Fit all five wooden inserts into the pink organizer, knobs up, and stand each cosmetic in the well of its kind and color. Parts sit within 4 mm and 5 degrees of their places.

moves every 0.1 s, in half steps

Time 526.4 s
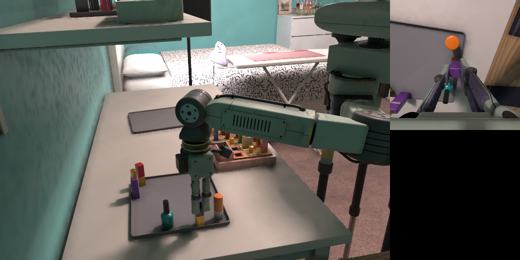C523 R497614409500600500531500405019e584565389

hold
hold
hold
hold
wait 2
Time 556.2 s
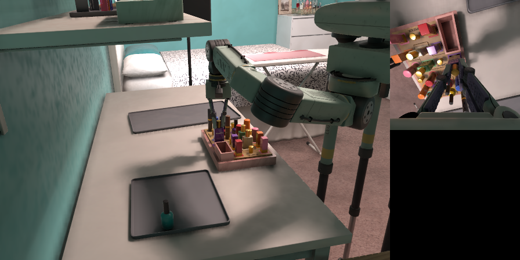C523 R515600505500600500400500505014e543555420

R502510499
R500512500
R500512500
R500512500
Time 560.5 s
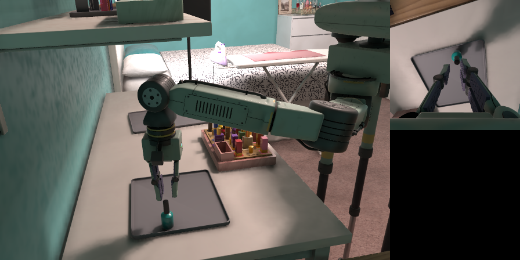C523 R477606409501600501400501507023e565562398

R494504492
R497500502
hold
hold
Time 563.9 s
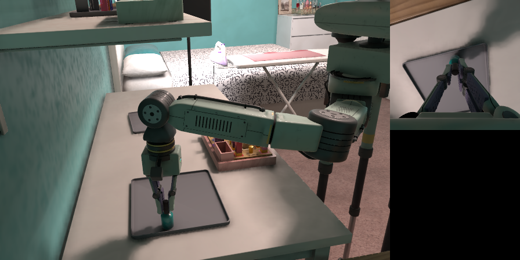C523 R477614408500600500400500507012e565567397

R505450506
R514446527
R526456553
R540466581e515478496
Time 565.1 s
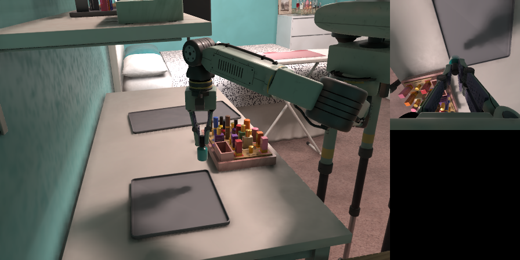C523 R502592460499600499400499507012e567550401

R557472613e471466535
R557470613e469464542
R557470615e466462547
R556470618e448482553
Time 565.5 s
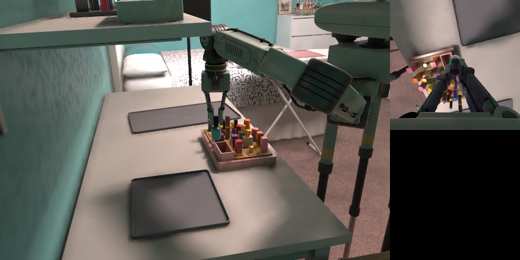C523 R513586483500600499400500507012e561542409

R557470615e441488561
R557472615e440490569
R557472615e439492578
R558478617e443486587
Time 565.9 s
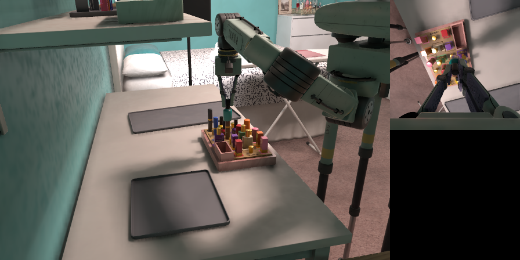C523 R525580507500600500400500507012e549540423

R557490615e440498595
R557510613e444504594
R552528606e441526597
R547542593e452526588
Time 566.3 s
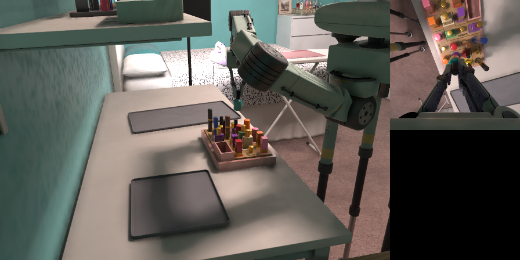C523 R536581530500600499400500507012e537540443

R537552577e467520571
R525570552e479520542
R516586531e482530522
R508580517e485530509
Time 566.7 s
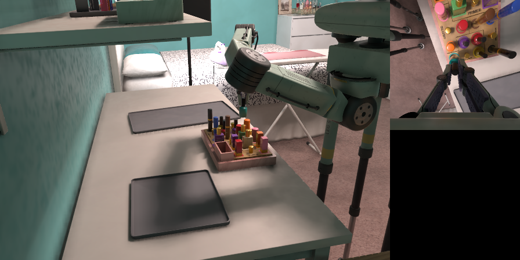C523 R542595543500600499400500507012e531545454

R505562509e489522506
R502532506
hold
hold
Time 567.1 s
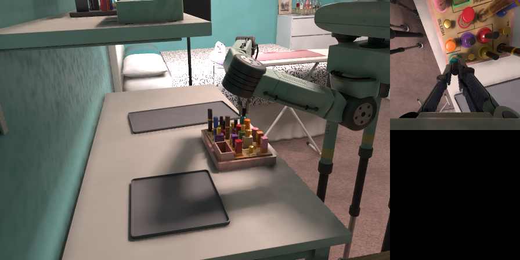C523 R543604544500600500400500507012e529548455

hold
R500502500
R500504500
R498506501
R498508501
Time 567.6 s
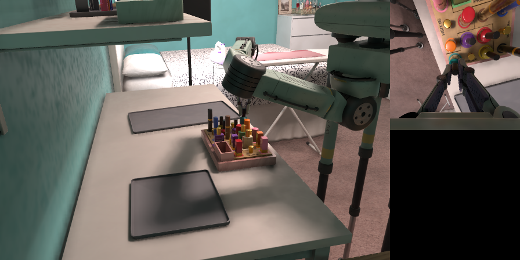C523 R543604544500600500400500507012e529549455

R501510502
R501512502
R500512500
R500512500
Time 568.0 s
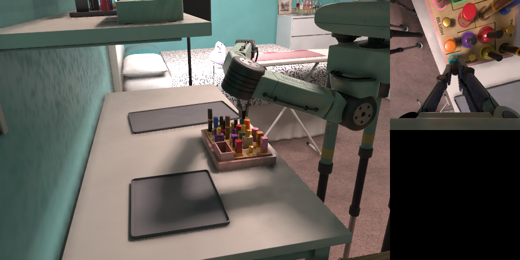C523 R543607544500600500400500507012e529550455

R500512500
R500512500
R500512500
R500510500
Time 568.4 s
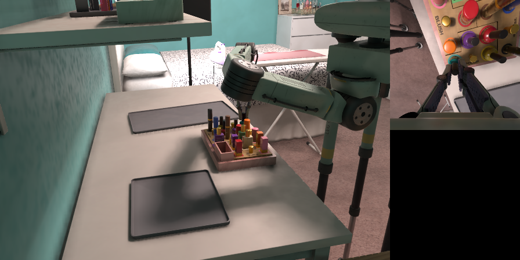C523 R543609544500600500400500507012e528551455

R500510500
hold
hold
R500500500
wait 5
R500500500500500500510
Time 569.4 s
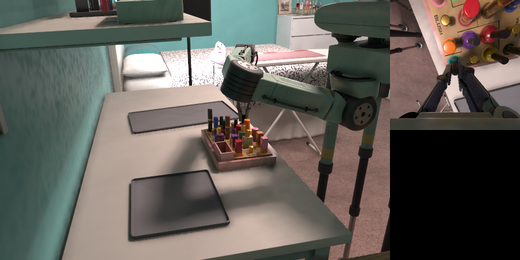C523 R543610544500600500400500507012e528552455

R500500500500500500508
hold
hold
hold
hold
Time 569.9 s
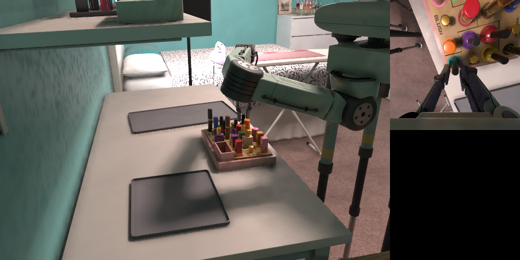C523 R543610544500600500400500507020e528552455

R502474499
R500444497
R501418489
R502408476e520464480
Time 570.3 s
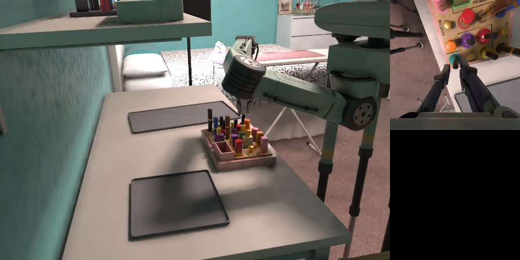C523 R543600543500600500400500507020e529548454

R503406452e527464456
R506406429e531470438
R507420421e531480433
R507438421499500498500e530490434
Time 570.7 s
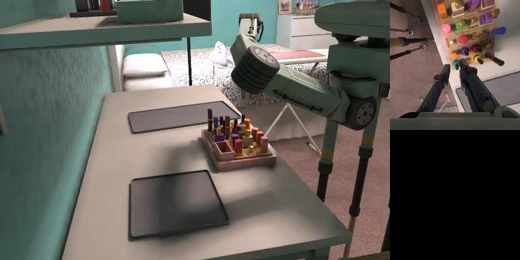C523 R544581531499600501400499507020e536542443

R506466432
R505488445
R503500468
hold
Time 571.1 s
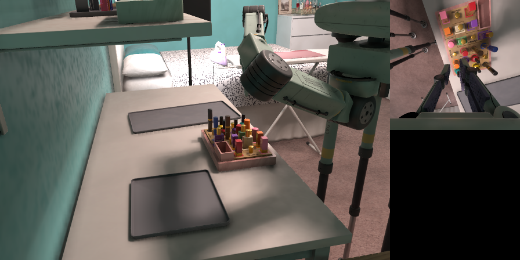C523 R545577520500600501400500507020e540544433

hold
hold
hold
hold
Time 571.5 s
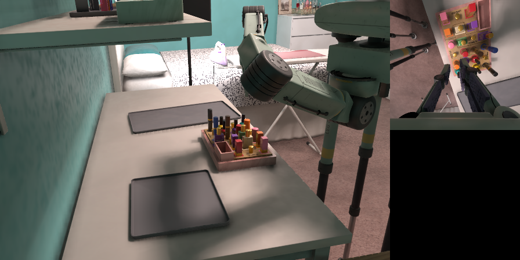C523 R545577519500600500400500507020e539543433

hold
hold
hold
hold
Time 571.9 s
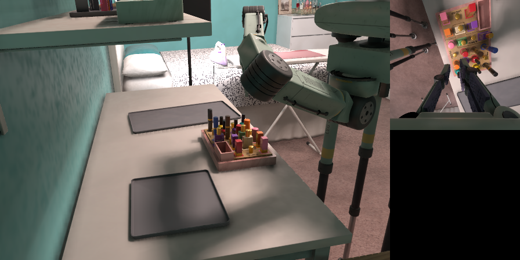C523 R545577519500600500400500507020e539543433

hold
hold
hold
hold
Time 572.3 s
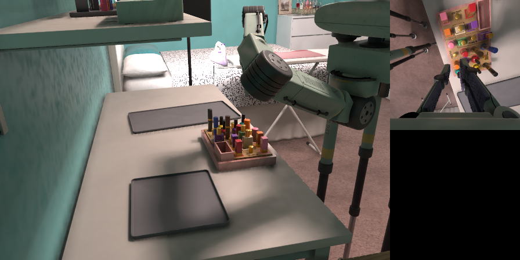C523 R545577519500600500400500507020e539543433

done
